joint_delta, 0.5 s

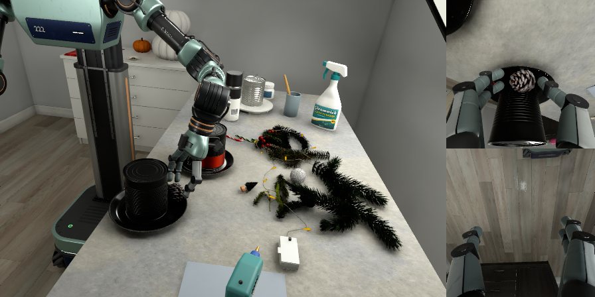R joints 25 0 82 0 -107 -90, 544 -237 -7, 0 0 -100, 0 100 0, 126, tips 0 -75 146, 12 74 147, -12 74 147. L joints 12 54 79 70 -84 -149, 501 511 51, 22 -26 -94, 76 65 0, 56, tips 0 38 146, 12 -35 147, -12 -36 146. Torso joints 692. Camera 1108 673 505, -87 -9 -48, -13 99 7

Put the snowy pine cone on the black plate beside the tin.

R500500501500500500500 L493543526542492520512t500508500i500490500m500491500
